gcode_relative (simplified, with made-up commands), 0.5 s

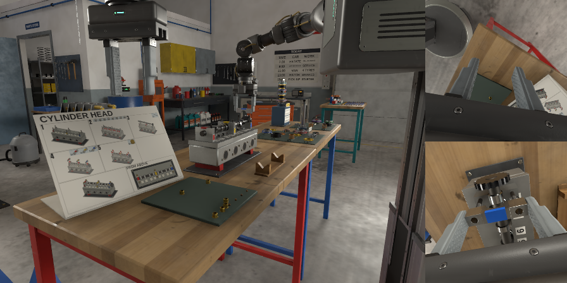R 430 -677 214, 0 0 -100, -97 26 0, 80. L 447 280 335, 0 1 -100, 100 5 0, 48. Base. Camera 196 679 343, 27 -94 -21, -96 -28 0

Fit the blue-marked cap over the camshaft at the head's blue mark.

T1 G91 G1 X1.0 Y0.7 Z-7.3 A0.0 B0.0 C0.0 S69.5
